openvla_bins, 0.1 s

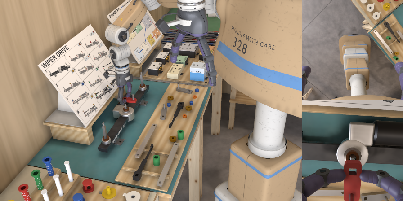R -107 2 1520, 7 84 54, 31 -53 79, 18, tips 0 -18 129, 0 17 130. L 96 -77 828, 7 84 54, -54 -42 73, 126, tips 0 75 146, 0 -74 147. Base. Camera 915, -7 -84 -54

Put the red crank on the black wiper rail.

129 131 129 128 129 126 6 128 128 128 128 128 128 128 128 128 128 128 128 255 128 128 128 128 128 128 128 128 128
